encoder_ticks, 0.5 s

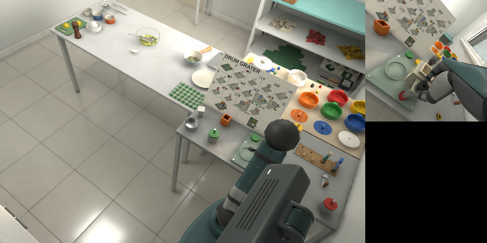R joints 80 22 135 -14 0, 152 -440 999, 0 0 -100, 17 -98 0, 15, tips 15 24 124, 15 64 125, 6 44 74. Torso joints 734. Base. Camera -20 417 2150, 41 -47 -78, -69 -72 7
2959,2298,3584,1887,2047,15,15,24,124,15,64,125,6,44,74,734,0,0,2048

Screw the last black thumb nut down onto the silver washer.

2959,2297,3584,1889,2047,20,3,21,124,27,66,125,6,45,73,734,0,0,2048
